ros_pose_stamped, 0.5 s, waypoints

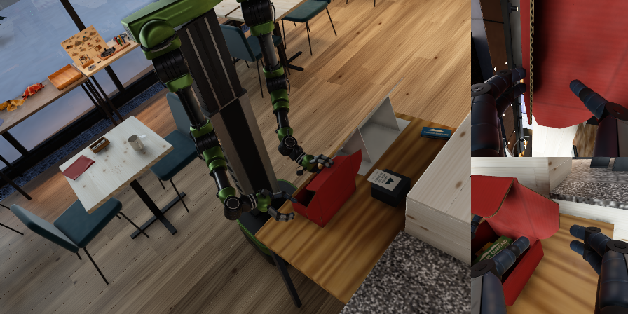R 566 -175 1007, 75 57 -34, 60 -80 0, 55, tips 0 -36 146, 12 35 147, -12 36 146. L 551 65 1005, 98 13 15, 15 1 -99, 58, tips 0 37 145, 12 -39 147, -12 -39 147. Base. Camera 1296 -563 2102, -70 25 -66, 56 77 -30
right_pose: {position: {x: 0.5657, y: -0.1749, z: 1.0068}, orientation: {x: -0.777, y: -0.259, z: -0.543, w: 0.183}}
right_gripper: {position: 0.0547}
right_thumb: {thumb_x: 0.0000, thumb_y: -0.0364, thumb_z: 0.1456}
right_index: {index_x: 0.0115, index_y: 0.0351, index_z: 0.1465}
right_middle: {middle_x: -0.0115, middle_y: 0.0357, middle_z: 0.1465}
left_pose: {position: {x: 0.5509, y: 0.0648, z: 1.0046}, orientation: {x: -0.492, y: 0.430, z: -0.501, w: 0.568}}
left_gripper: {position: 0.0582}
left_thumb: {thumb_x: 0.0000, thumb_y: 0.0366, thumb_z: 0.1453}
left_index: {index_x: 0.0115, index_y: -0.0387, index_z: 0.1471}
left_middle: {middle_x: -0.0115, middle_y: -0.0388, middle_z: 0.1472}
base: {forward: 0.0000, left: 0.0000, turn_left: 0.000}

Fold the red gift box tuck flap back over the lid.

right_pose: {position: {x: 0.5658, y: -0.1747, z: 1.0067}, orientation: {x: -0.777, y: -0.259, z: -0.543, w: 0.183}}
right_gripper: {position: 0.0548}
right_thumb: {thumb_x: 0.0000, thumb_y: -0.0367, thumb_z: 0.1457}
right_index: {index_x: 0.0115, index_y: 0.0353, index_z: 0.1466}
right_middle: {middle_x: -0.0115, middle_y: 0.0364, middle_z: 0.1467}
left_pose: {position: {x: 0.4998, y: 0.0758, z: 1.0545}, orientation: {x: -0.522, y: 0.442, z: -0.494, w: 0.538}}
left_gripper: {position: 0.0504}
left_thumb: {thumb_x: 0.0000, thumb_y: 0.0369, thumb_z: 0.1451}
left_index: {index_x: 0.0115, index_y: -0.0307, index_z: 0.1461}
left_middle: {middle_x: -0.0115, middle_y: -0.0305, middle_z: 0.1462}
base: {forward: -0.0002, left: -0.0002, turn_left: 0.000}
